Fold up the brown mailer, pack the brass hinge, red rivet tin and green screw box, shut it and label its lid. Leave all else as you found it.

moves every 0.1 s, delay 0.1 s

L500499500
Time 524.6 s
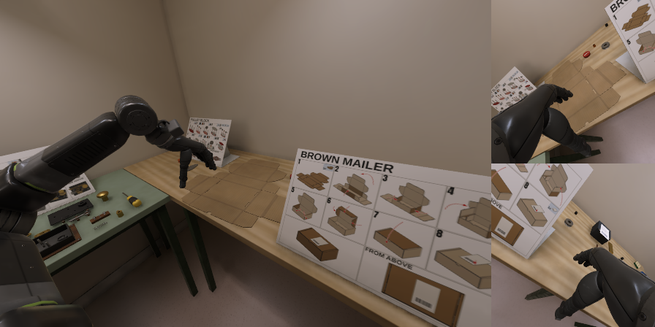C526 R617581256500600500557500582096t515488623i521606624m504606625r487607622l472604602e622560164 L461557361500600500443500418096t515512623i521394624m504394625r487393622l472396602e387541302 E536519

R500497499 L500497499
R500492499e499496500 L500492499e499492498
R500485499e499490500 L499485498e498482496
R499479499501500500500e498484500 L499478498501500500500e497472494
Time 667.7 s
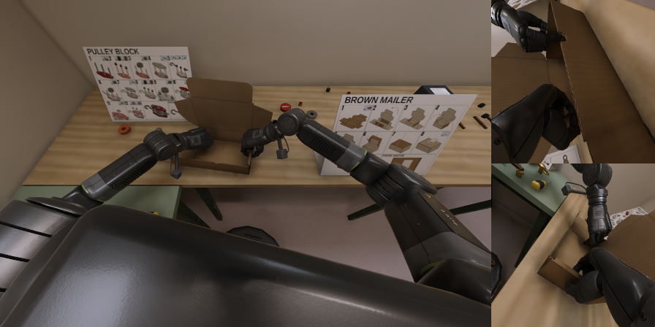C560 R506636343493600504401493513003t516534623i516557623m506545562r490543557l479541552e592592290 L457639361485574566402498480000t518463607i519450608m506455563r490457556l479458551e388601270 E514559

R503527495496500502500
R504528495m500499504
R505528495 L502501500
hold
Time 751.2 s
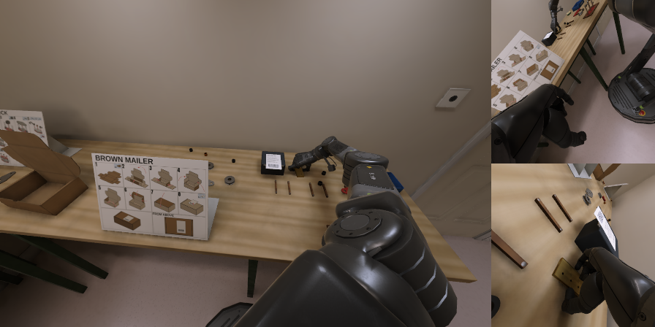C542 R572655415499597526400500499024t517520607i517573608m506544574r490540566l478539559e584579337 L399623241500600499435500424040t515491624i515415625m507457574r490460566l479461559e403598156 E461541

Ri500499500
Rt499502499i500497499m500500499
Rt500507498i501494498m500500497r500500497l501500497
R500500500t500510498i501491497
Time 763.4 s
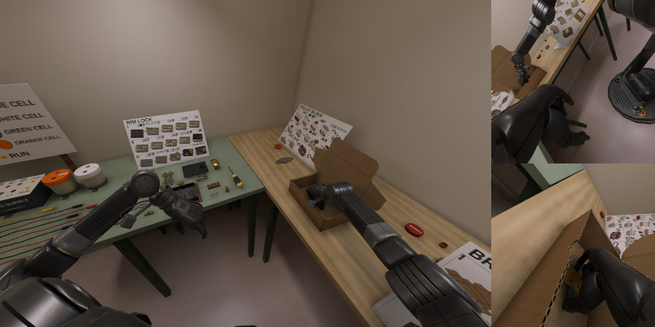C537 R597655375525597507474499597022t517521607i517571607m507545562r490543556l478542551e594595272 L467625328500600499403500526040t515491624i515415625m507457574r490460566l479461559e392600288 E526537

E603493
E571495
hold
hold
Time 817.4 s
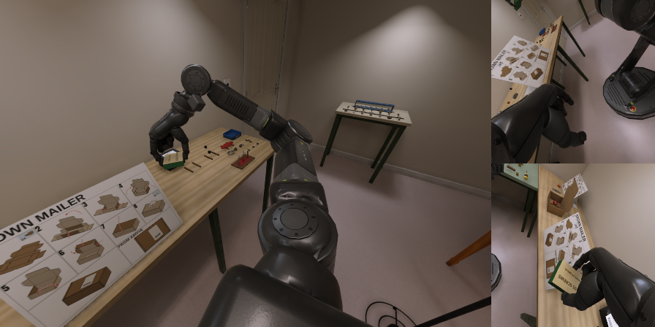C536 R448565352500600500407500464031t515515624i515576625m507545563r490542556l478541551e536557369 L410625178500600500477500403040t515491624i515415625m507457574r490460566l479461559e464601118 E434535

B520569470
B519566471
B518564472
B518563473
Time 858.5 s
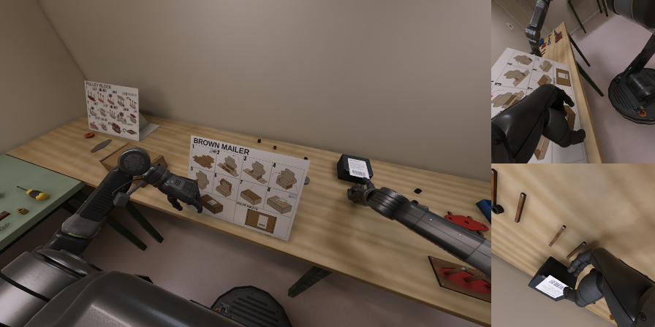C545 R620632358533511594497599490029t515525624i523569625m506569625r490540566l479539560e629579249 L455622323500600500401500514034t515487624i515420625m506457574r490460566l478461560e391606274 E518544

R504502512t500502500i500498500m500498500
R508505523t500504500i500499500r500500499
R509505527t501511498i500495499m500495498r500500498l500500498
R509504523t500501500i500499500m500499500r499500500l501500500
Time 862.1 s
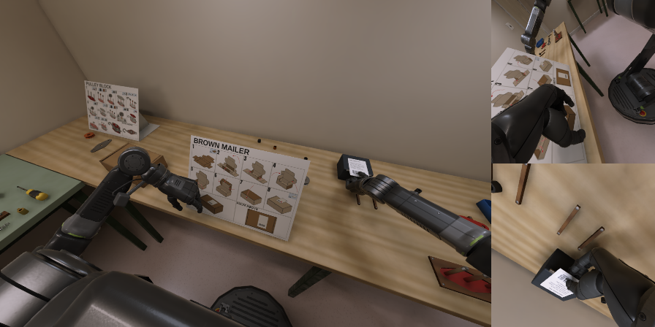C545 R625634372533511594497599490000t515540623i523551625m506551624r490540562l479540556e623580260 L455622323500600500401500514034t515487624i515420625m506457574r490460566l478461560e391606274 E518544

R501484498491500504500t501514495m499494497r500500497l500500498
R500475497488500505500
R499468496489500504500t502511496m499488494r500501497l500501498
R496460490492500503500t502508497l500501498
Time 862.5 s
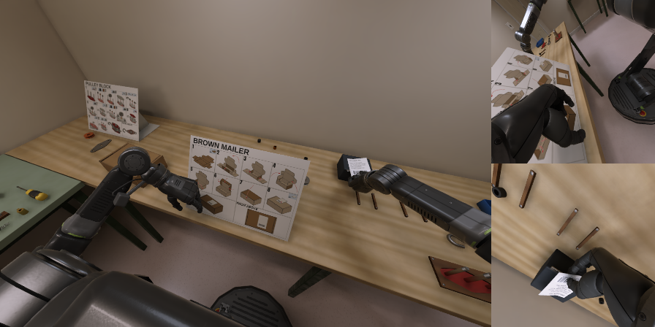C545 R624630370532525591491597476000t514544622i523551625m506562629r490540559l479540554e624575261 L455622323500600500401500514034t515487624i515420625m506457574r490460566l478461560e391606273 E518544

R493455482496500502500t502510496m499483492
R489457471t503513495i498491497m499496498r499501499l500501499e515477481
R487453466l500501499
R484450463t502514494i498491496
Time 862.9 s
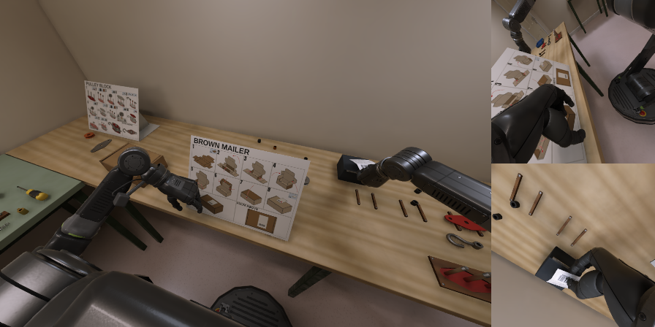C545 R621613363531531590489595471000t515543623i524552625m507555626r490541557l478541552e629566257 L455622323500600500401500514034t515487624i515420625m506457574r490460566l478461560e391606274 E518544

R483448461r500501499
R482447460
R482447460
R481446460
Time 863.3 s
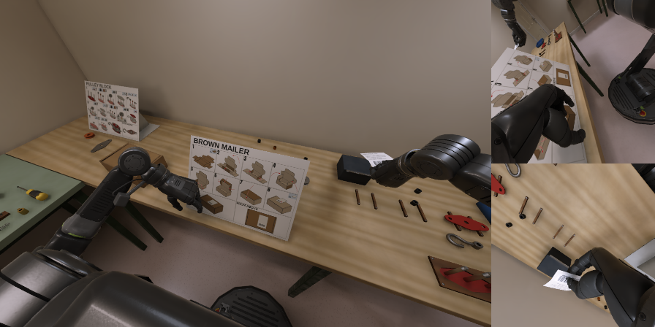C545 R615592347531531590489595471000t514544622i524552625m507556626r490542556l478542551e634557246 L455622323500600500401500514034t515487624i515420625m506457574r490460566l478461560e391606274 E518544

R482447460
R482447461
R482447461
R482447461t503513495i497490496m499495498r500501499e501477487
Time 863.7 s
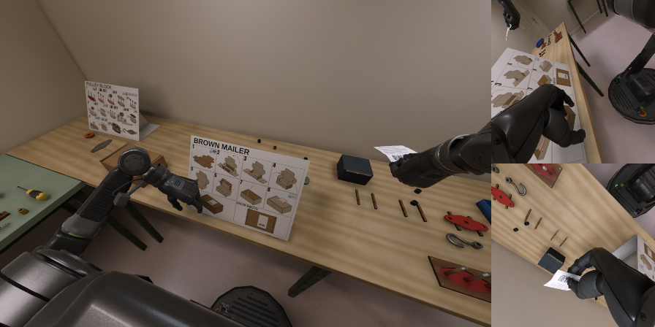C545 R607571331531531590489595471000t514544622i524552625m507556626r490542556l478542551e637550238 L455622323500600500401500514034t515487624i515420625m506457574r490460566l478461560e391606274 E518544

R483450463
R489467476
R495486490
R500498500
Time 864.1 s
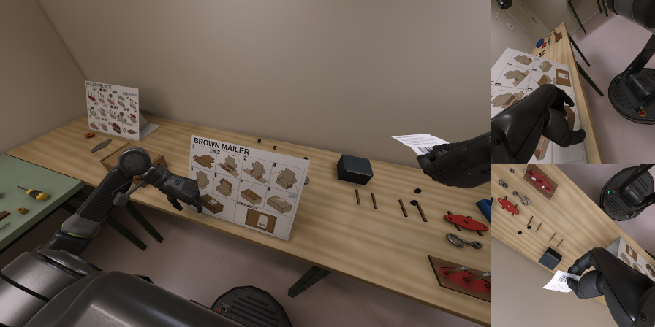C545 R602555319531531590490595471000t514544622i524552625m506556627r490543556l478542551e637542235 L455622323500600500401500514034t515487624i515420625m506457574r490460566l478461560e391606274 E518544

hold
hold
hold
Ri497489495m500496498
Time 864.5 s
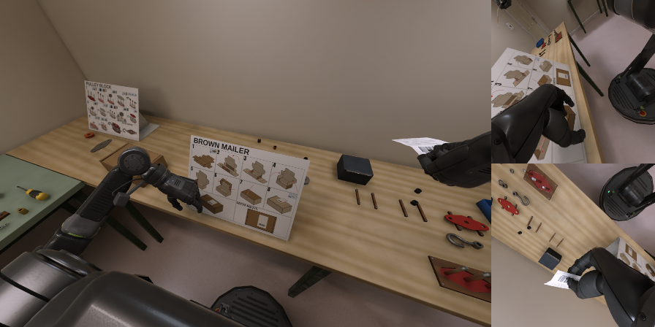C545 R602555319531531590489595471000t514544622i524552625m506556627r490543556l478542551e637542234 L455622323500600500401500514034t515487624i515420625m506457574r490460566l478461560e391606274 E518544

R499499501
hold
R500500501
hold
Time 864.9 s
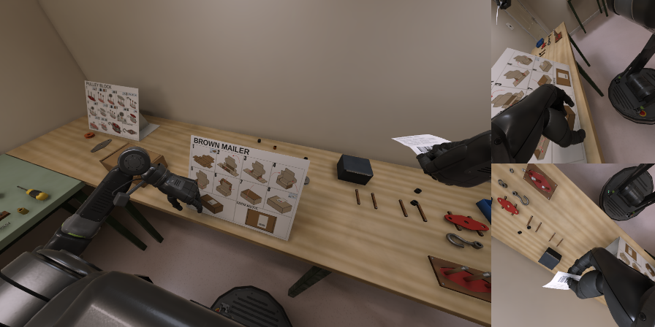C545 R602555319531531590489595471000t514544622i523551625m506557627r490543556l478542551e637542235 L455622323500600500401500514034t515487624i515420625m506457574r490460566l478461560e391606274 E518544

hold
hold
B500502500
B500505500
B500511500
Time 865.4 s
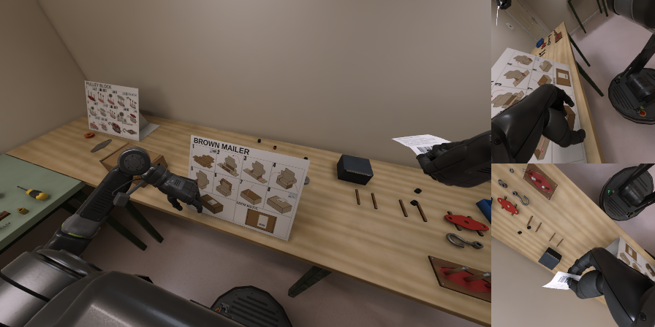C545 R602555319531531590489595471000t514544622i523551625m506557627r490543556l478542551e636542235 L455622323500600500401500514034t515487624i515420625m506457574r490460566l478461560e391606274 E518544

B499518500
B499524500
B499530499
B499535499
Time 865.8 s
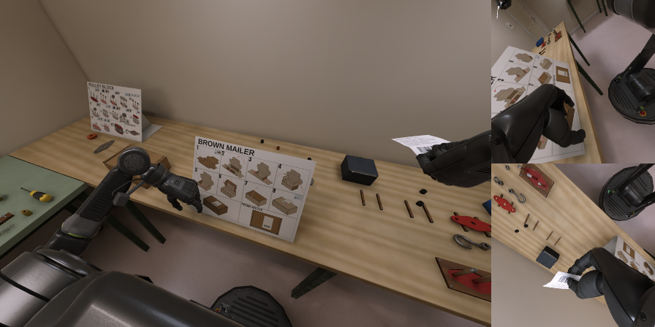C545 R601555319531531590489595471000t514544622i523551625m506557627r490543556l478542551e635542235 L454622323500600500401500514034t515487624i515420625m506457574r490460566l478461560e390606274 E518544

Rt503514494 B498541499
B498545500
B498550500
B498554499
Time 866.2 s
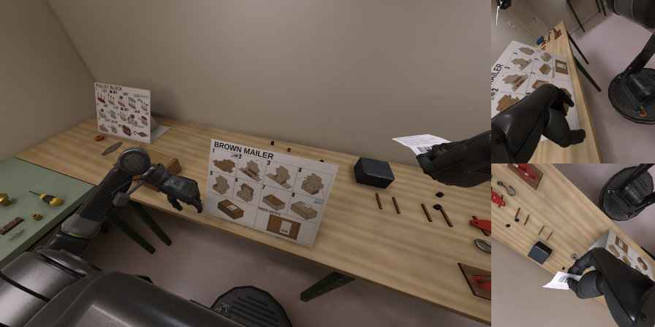C545 R602555319531531590489595471000t514544622i523551625m506557627r490543556l478542551e636542235 L455622323500600500401500514034t515487624i515420625m506457574r490460566l478461560e390606274 E518544

B498559499
B498561499
B498563499
B498567499
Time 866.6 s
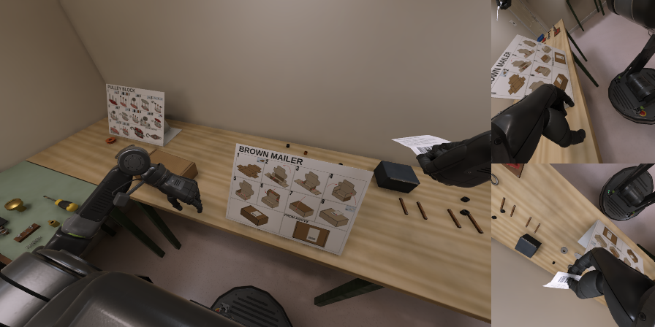C545 R602555319531531590489595471000t514544622i523551625m506557627r490543556l478542551e637542235 L455622323500600500401500514034t515487624i515420625m506457574r490460566l478461560e391606274 E518544

B498569499
Rt504514494i497488495 B497569499
B497570499
B498570499
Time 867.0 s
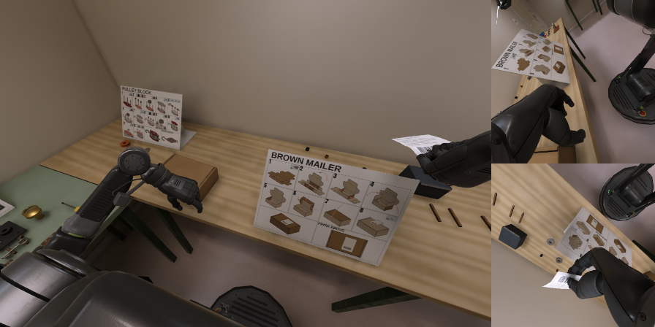C545 R602555319531531590489595471000t514544622i523551625m506557627r490543556l478542551e637542235 L455622323500600500401500514034t515487624i515420625m506457574r490460566l478461560e391606274 E518544

B498569499
B497570499
B497568500
B498564500
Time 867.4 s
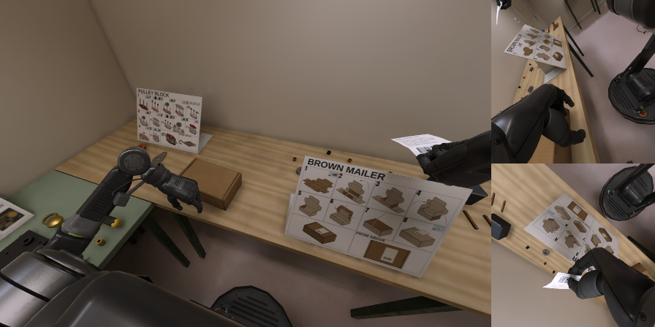C545 R602555319531531590489595471000t513544622i522551625m506557627r490543556l478542551e636542235 L455622323500600500401500514034t515487624i515420625m506457574r490460566l478461560e391606274 E518544

B498562499
B498559499
B498556499
B498552499
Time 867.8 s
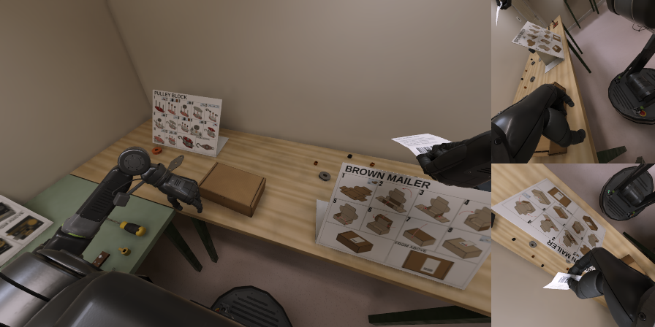C545 R602555319531531590489595471000t513544622i522551625m506557627r490543556l478542551e634542235 L455622323500600500401500514034t515487624i515420625m506457574r490460566l478461560e389606275 E518544

B498546499
B499542500
B499537500
R503500500 B499532500
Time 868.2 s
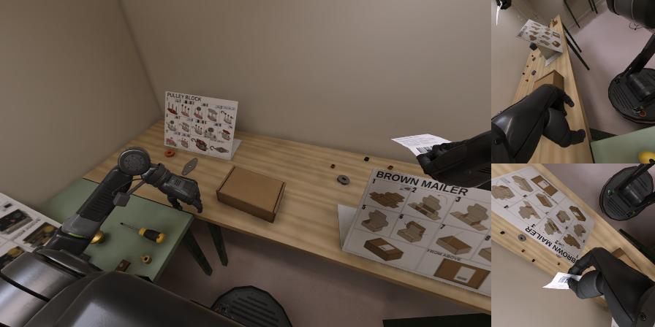C545 R602555319531531590490595471000t513544622i522551625m506557627r490543556l478542551e638542235 L455622323500600500401500514034t515487624i515420625m506457574r490460566l478461560e392606274 E518544

B499527499
B499520500
B499514500
B500507500
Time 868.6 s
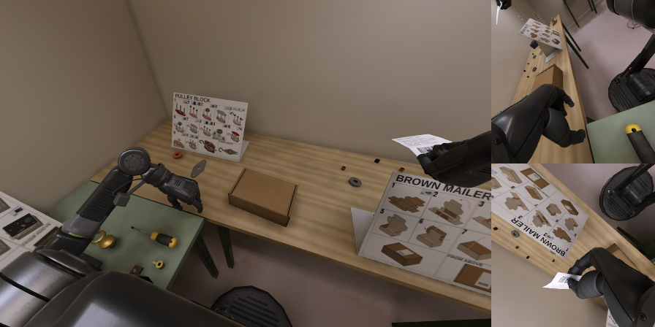C545 R602555319531531590490595471000t513544622i522551625m506557627r490543556l478542551e638542234 L456622323500600500401500514034t515487624i515420625m506457574r490460566l478461560e392606274 E518544

hold
hold
hold
hold
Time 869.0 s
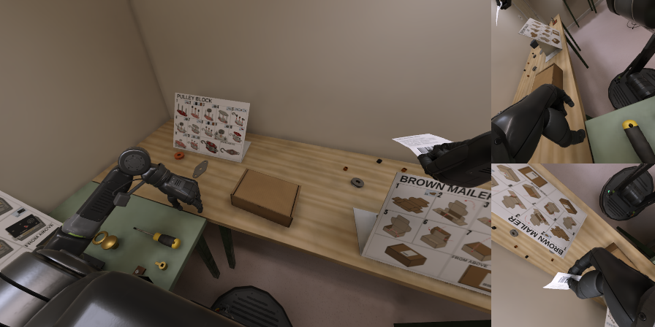C545 R602555319531531590489595471000t513544622i522551625m506557627r490543556l478542551e637542234 L455622323500600500401500514034t515487624i515420625m506457574r490460566l478461560e391606274 E518544

hold
hold
hold
hold
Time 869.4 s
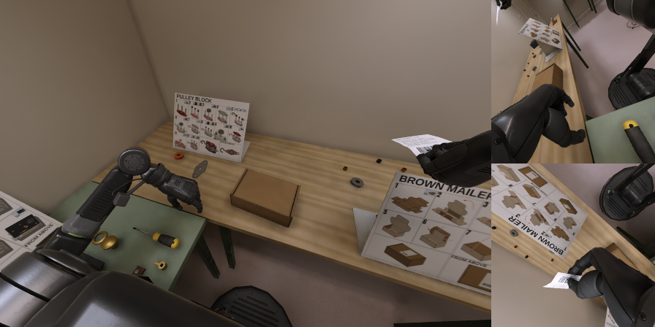C545 R602555319531531590489595471000t513544622i522551625m506557627r490543556l478542551e637542235 L455622323500600500401500514034t515487624i515420625m506457574r490460566l478461560e391606274 E518544

L521497511496506501500t500498500i500502500
L540495521493511501500t500492500i500508500e527500557
L552494532491514502500t500488500i500512500e546503570
L558495539491514501500t500489500i500512500e554496571
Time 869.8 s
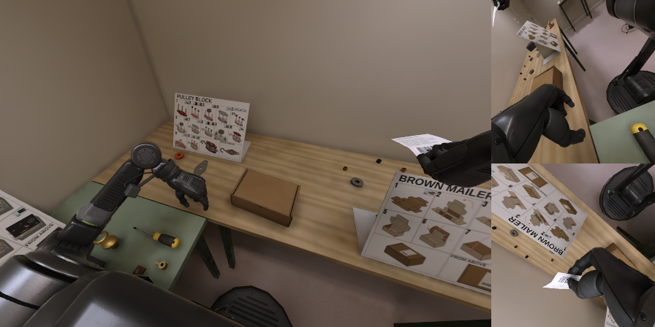C545 R602555319531531590489595471000t513544622i522551625m506557627r490543556l478542551e637542235 L465621328499600494403500523027t515483624i515425625m506457574r490460566l478461560e401606292 E518544

L558494546492513501500t500491500i500505500e550479569
L553495551495509501500t500497500i500504500e547469562
L547495556497506500500t500497500e553472552
L542496560t500498499i500504499r500500499e559476542
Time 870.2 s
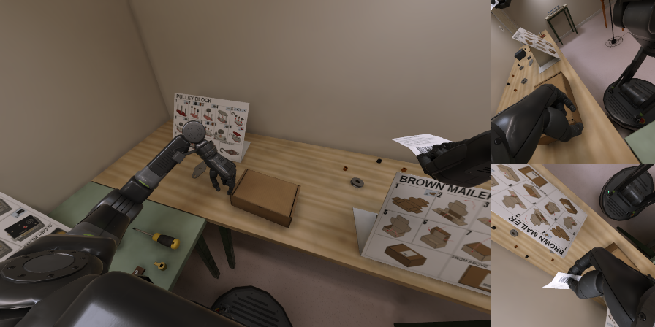C545 R602555319531531590489595471000t513544622i522551625m506557627r490543556l478542551e636542234 L484619343495599484407501538014t515473624i515433625m506457574r490460566l478461560e416600312 E518544

L532497550500501499500t500499500i500502500r501500500
L517498528501500500500t500497499i500503499
Lt500493498i501508498m500500498r500499498l501500498
Lt500500501i500501500m499500500r499500500l501500500
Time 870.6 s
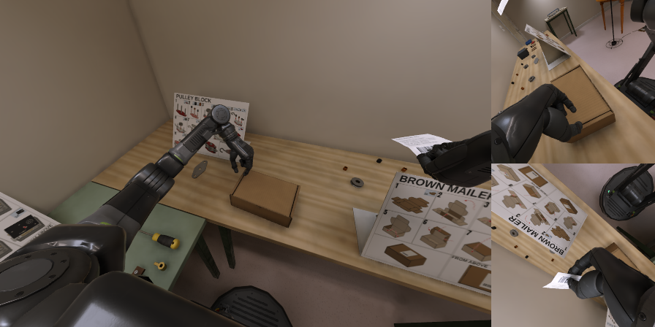C545 R602555319531531590489595471000t513544622i522551625m506557627r490543556l478542551e636542234 L497618362494598482408501540010t515471624i515436625m506457574r490460566l478461560e435591325 E518544

L498499499t500497500i500503500m500500499r500500499l500500499
Lt500503501i499495501m500500501r500500501l500500501
hold
hold
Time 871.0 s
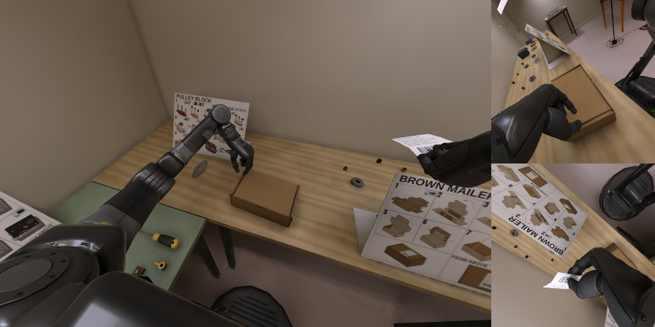C545 R602555319531531590489595471000t513544622i522551625m506557627r490543556l478542551e637542234 L497618363494598483408501540006t515468624i516439625m506457573r490460565l479461559e435591325 E518544

hold
hold
hold
hold
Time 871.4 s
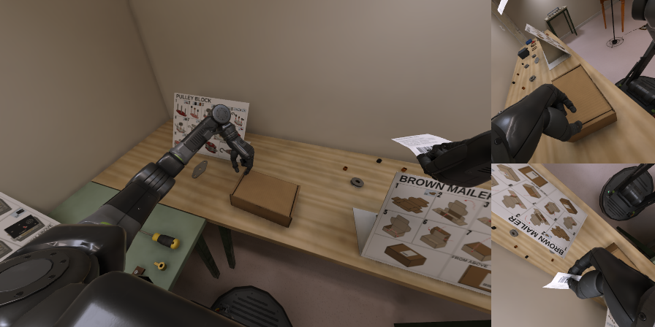C545 R602555319531531590489595471000t513544622i522551625m506557627r490543556l478542551e636542234 L497618363494598483408501540009t515470624i515436625m506457574r490460566l479461559e435591325 E518544

hold
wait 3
Rm500494498 L499499499
hold
hold
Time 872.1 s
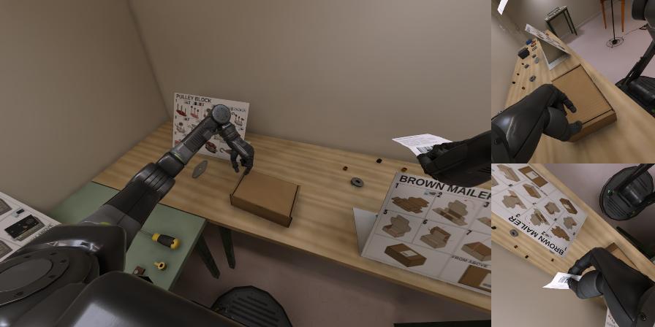C545 R602555319531531590489595471000t513544622i522551625m507557627r490543556l478542551e636542234 L497618363494598483408501540009t515470624i515436625m506457574r490460566l479461559e435591325 E518544

hold
R488506502500501501500
R467521508501502503500
R448534514501503504500
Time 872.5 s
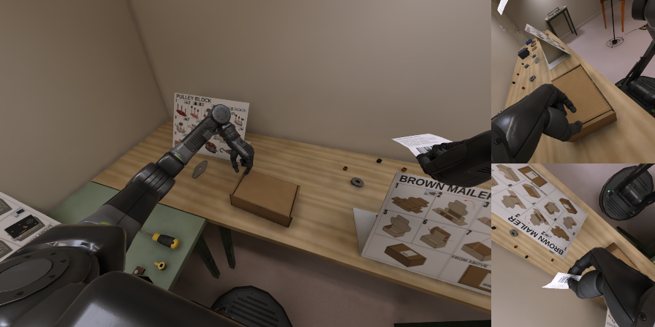C545 R600556319531531590489595471000t513544622i522551625m507557627r490543556l478542551e636542235 L497618363494598483408501540009t515470624i515436625m506457574r490460566l479461559e435591325 E518544

R439540517501503505500
R438540517501503505500
R439540516502503505500
R440539515502503506500e466512556
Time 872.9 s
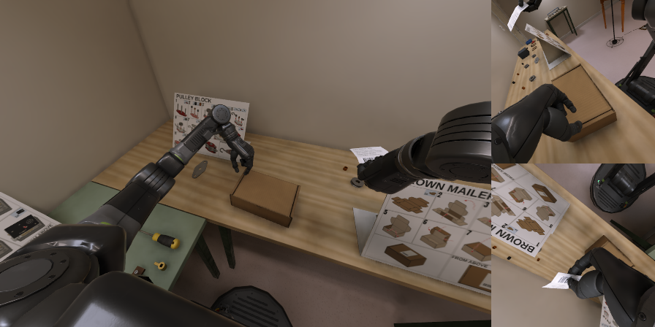C545 R576573326534532589481594473000t513544622i522551625m507557627r490543556l478542551e627546262 L497619363494598483408501540009t515470624i515436625m506457574r490460566l479461559e435591325 E518544

R440539515501503506500
R440539515501503506500
R440541515501503505500
R441540515501503505500
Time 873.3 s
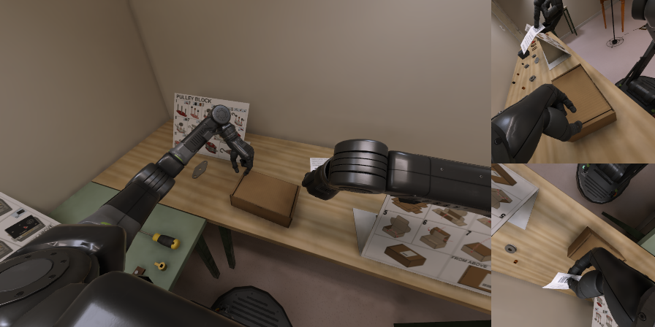C545 R555588332535533588473593475000t513544622i522551625m507557627r490543556l478542551e614551278 L497619363494598483408501540009t515470624i515436625m506457574r490460566l479461559e435592325 E518544

R441540515501503506500
R441539515502503506500
R441539516502503506500
R452533513501503504500
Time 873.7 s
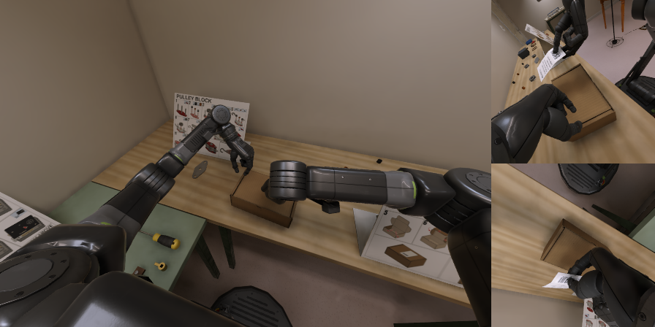C545 R531604338537534586465591478000t513544622i522551625m507557627r490543556l478542551e594562292 L497619362494598483408501540009t515470624i515436625m506457574r490460566l479461559e435592324 E518544

R475518506
R494504501500500501500
hold
hold
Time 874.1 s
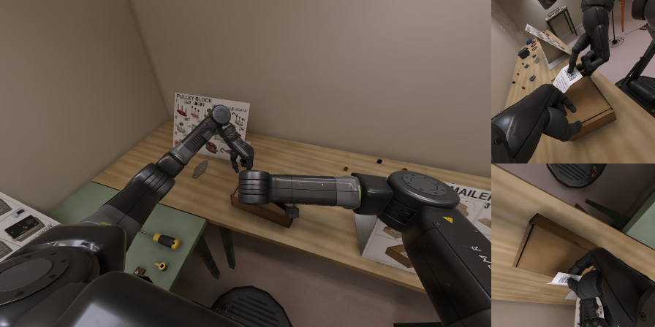C545 R518613342538535585462590480000t513544622i522551625m507557627r490543556l478542551e582569296 L497619362494598483408502540009t515470624i515436625m506457574r490460566l479461559e436592324 E518544

hold
hold
L499499499
hold
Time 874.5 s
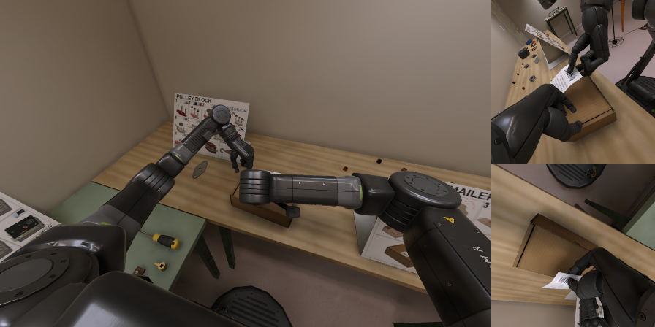C545 R518613342538535586461590480000t513544622i522551625m507557627r490543556l478542551e582569296 L497619362494598483408502540009t515470624i515436625m506457574r490460566l479461559e435592324 E518544

hold
hold
R502506498495502505500
R502513497490504510500 L503499498
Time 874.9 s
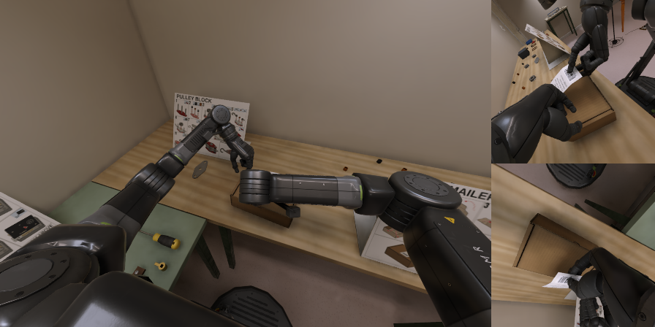C545 R518613342538536585461590480000t513544622i522551625m507557627r490543556l478542551e582569296 L497619362494598483408502540009t515470624i515436625m506457574r490460566l479461559e435592324 E518544

R503517498486505512500 L518499492
R503516499486505512500 L534500484
R503515499486503510500 L544501479
R502515499486502508500 L545502479
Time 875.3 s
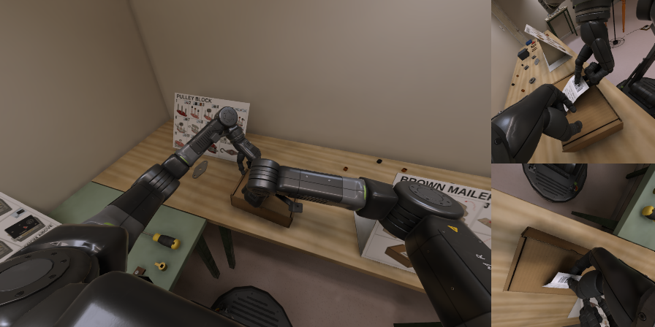C545 R519621341536557574446577467000t513544622i522551625m507557627r490543556l478542551e585573294 L506619359494598483408501540009t515470624i515436625m506457574r490460566l479461559e439593324 E518544

R501514500486500507500t505515494i499489495m499493497 L540506481
R500513500487500506500 L534511483
R500508500492500504500 L522519488
L511523493
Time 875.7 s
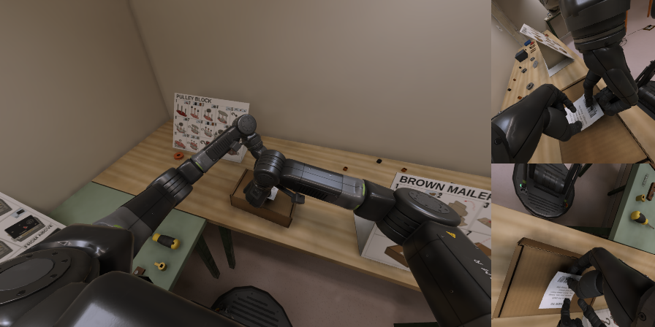C545 R519627341531572562439565454000t514544622i525550625m507557627r490543556l478542551e586577292 L521623352494598483408501540009t515470624i515436625m506457574r490460566l479461559e447596324 E518544

Rt504514494i496491496 L502520497
L500512498
L500508499
L500509499
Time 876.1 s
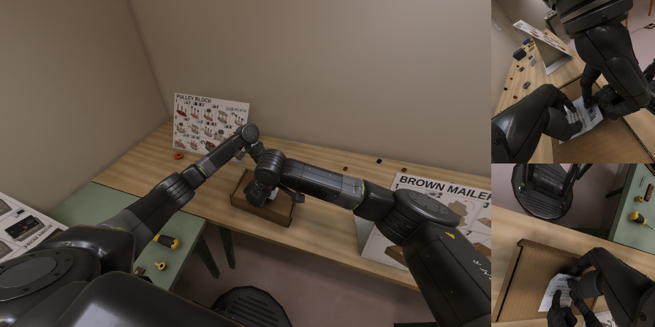C545 R519628341530573561439564454000t514544622i523551625m507557628r490543556l478542551e586578292 L522629351494598483408502540009t516470624i515436625m506457574r490460566l479461559e449599322 E518544

L500509498500500500500t499501501i500499501
hold
Lt498498500i500502500
Lt499493498i501507498m500500497r500500498l500500498
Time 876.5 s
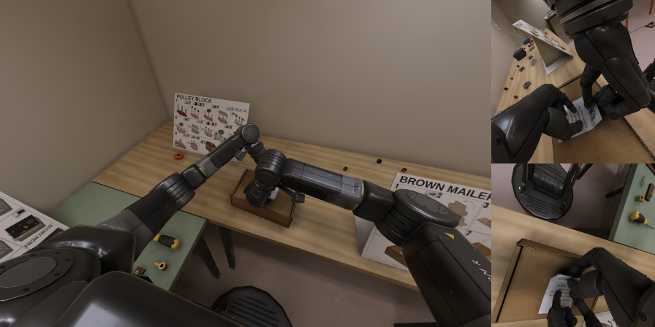C545 R519628341530573561439564453000t514543623i523551625m507557628r490543556l478542551e586578292 L522630352495599484408501540009t517470624i515436625m506457574r490460566l479461559e449599322 E518544

Lt499495499i501505499r500500497
R501499499 Lt498496499m500500497l501500497
Lm500500497r500500497
Lm500500497r500500497l501500498
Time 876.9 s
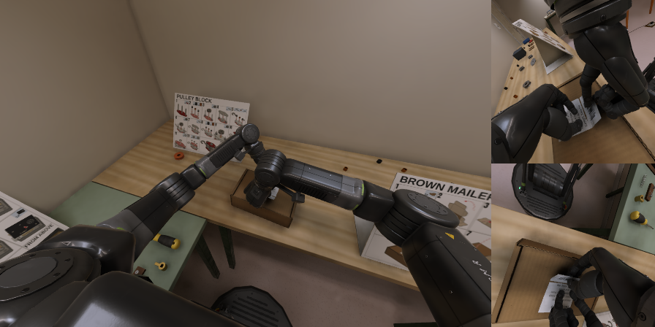C545 R519628341530573561439564453000t514543623i523551625m507557628r490543556l478542551e586578292 L522630352494599484408501540005t517468623i516441624m506457571r490460563l479461557e449599322 E518544

Lm500500497l500500498
R501499499t504515493i497489495 Lr500499498l500499498
L501507497
hold
hold
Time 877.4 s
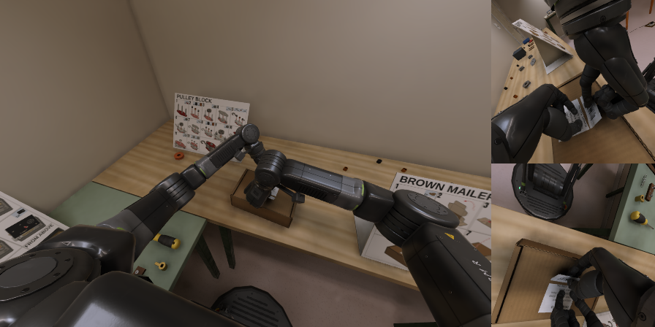C545 R519629341530573561439564454000t514543622i522551625m507557628r490543556l478542551e586578292 L522630352494599484408501540005t517468623i516441624m507456568r490459560l479460554e449599322 E518544

Lm500499499
R501499499
hold
hold
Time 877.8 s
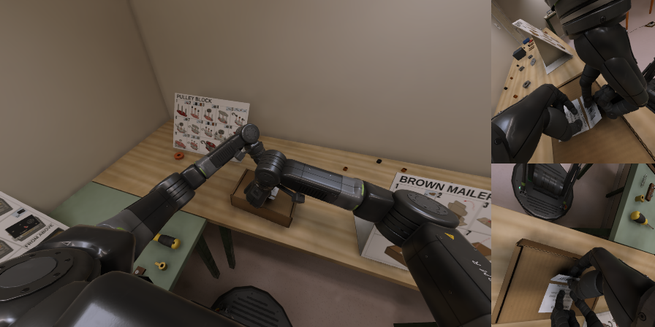C545 R519629341530573561439564454000t513543622i522551625m507557628r490543556l478542551e586578292 L522630352494599484408501540005t517468623i516441624m507456567r490459560l479459554e449599322 E518544

hold
Rt503509496i499493497m499496498 Lt498503501i499494501m500500503r500500502l501502504
Rt501502500i500499500m500499500 Lt497504502
Rt500499500i500501500m500501500
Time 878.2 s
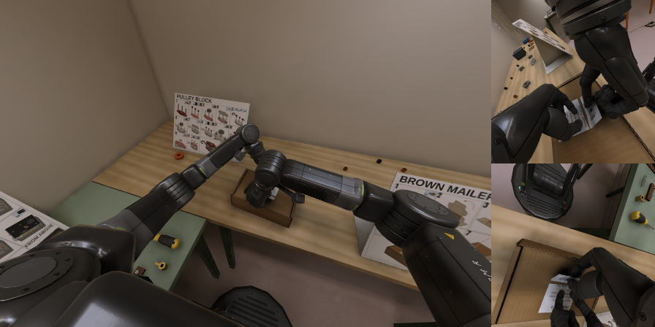C545 R519629341530573561439564454000t513543622i522551625m506557628r490543556l478542551e586578292 L522630352494599484408501540006t517469623i516440625m507456568r490459561l479461556e449599322 E518544

Rt500499500i500502500m500502500 Lt497504502i499496501m500500502r500500502l500500502
Rt500498500i500502500 Lt496504501m500500502
Rt500497500i500503500m500502500 L501499500500500500500i499500500m500500502r500500502
Rt501493501i500509500m500507499r500498502l500499502 Lm500500502r500500502l500500501
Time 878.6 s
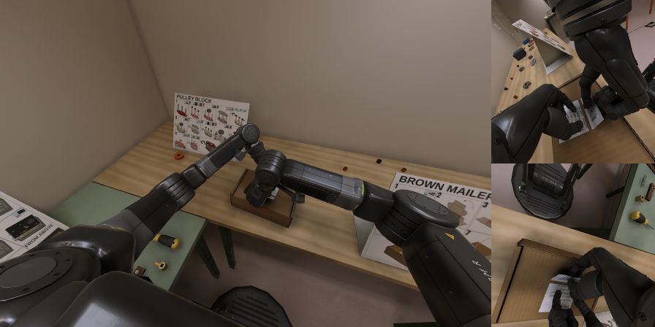C545 R519629342530573561439564454000t513541623i522553625m507559628r490543556l478542551e586578293 L522630352494599484408501540010t517470625i515435626m507456571r490459564l479461559e449599323 E518544

Ri501511500m500506498r500499503l500499503 L500500500
Rt501495501m500505497r500500505l501498506 Lt499501500m500500502r500500502
Rt501497501i501503500r500499506 Lt499500500
Ri501502501r500499503l500500503 L499501498
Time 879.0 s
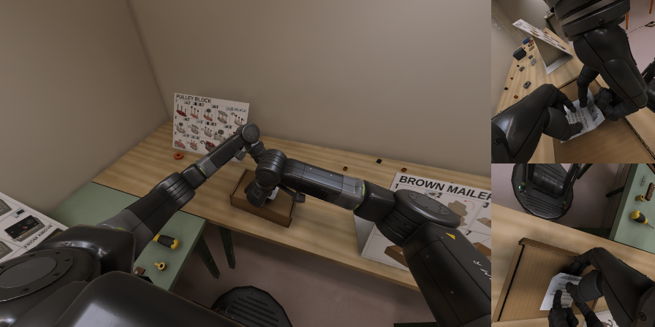C545 R519628342530573561439564454012t514534624i523561624m506562624r490542560l478540555e586578292 L522629352494599484408501540012t514472625i515435626m507456573r490459566l479461560e449598322 E518544

R497499497t501498500r500500502l500500502 L499506497m499501501
R495498496r500500502l500500502 L498510496499500499500
R495498495t500499500i501503501m500502501 L498511496t500499500
Ri501501500r500500502 Lt500501500
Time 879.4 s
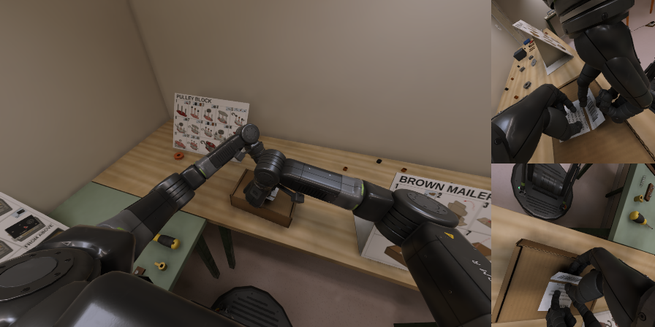C545 R518628341530573561439564454016t515532624i524562625m506564624r490541564l478540558e585578293 L522629352495599485408502540010t514470624i515435626m506457574r490459566l479461560e449599322 E518544

R500499500i500499500m500498501r500500502
R501497501m500497500l501499501
R501496500r500499501 Lt502503501
R501496500
